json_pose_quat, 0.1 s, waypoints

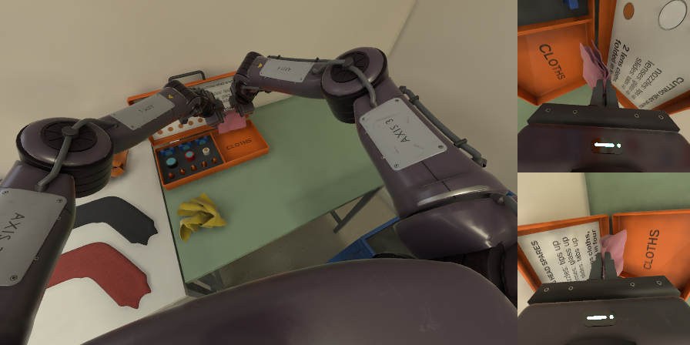R 791 -124 140, 56 10 -82, -81 -15 -57, 4. L 782 -58 137, 57 -41 -71, 81 14 57, 4. Base. Head -16 54. Camera 129 -21 640, 56 -16 -82, -27 -96 0
{"right": {"position": [0.791, -0.124, 0.140], "rotation": [0.229, -0.735, 0.609, -0.192], "gripper": 0.004}, "left": {"position": [0.782, -0.058, 0.137], "rotation": [0.373, 0.651, 0.658, 0.061], "gripper": 0.004}, "base": [0.000, 0.000, 0.000], "head": [-0.278, 0.949]}

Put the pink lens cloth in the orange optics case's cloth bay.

{"right": {"position": [0.785, -0.126, 0.116], "rotation": [0.229, -0.734, 0.611, -0.190], "gripper": 0.003}, "left": {"position": [0.778, -0.060, 0.115], "rotation": [0.373, 0.651, 0.658, 0.064], "gripper": 0.000}, "base": [0.000, 0.000, 0.001], "head": [-0.295, 0.949]}
